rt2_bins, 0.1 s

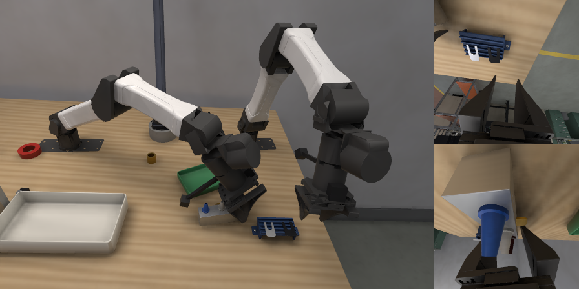R 378 215 17, 4 59 -81, -98 -12 -14, 49. L 456 356 94, 33 -5 -94, 14 99 0, 41. Camera 805 82 548, -80 12 -59, 10 99 6

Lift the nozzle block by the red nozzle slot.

0 128 128 128 128 128 128 180 128 128 128 128 128 128 116
